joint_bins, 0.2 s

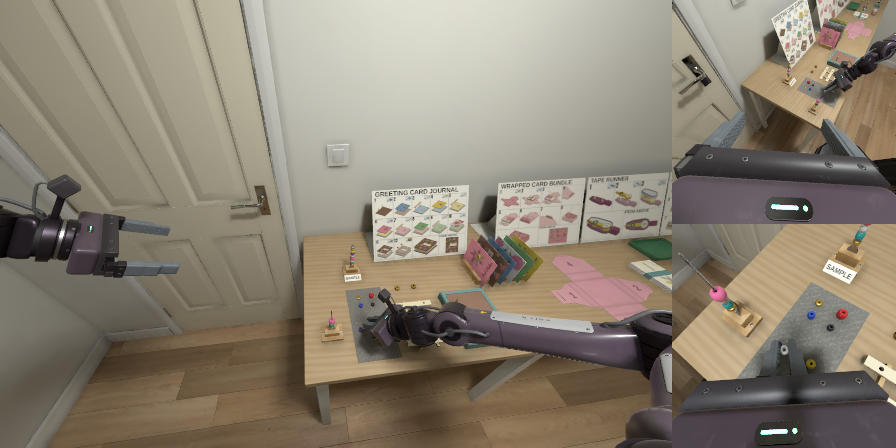R joints 52 64 -96 110 -13 -21 -109, 467 -161 59, 50 39 -77, 62 -78 0, 12. L joints 53 86 -33 110 -62 32 -116, 497 276 419, 39 -68 -62, -88 -47 -5, 110. Torso joints 812. Base. Camera 140 -12 734, 77 -11 -63, -14 -99 0

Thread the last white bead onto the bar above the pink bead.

139 127 137 150 107 102 158 0 128 128 128 128 128 128 128 255 128 128 128 128
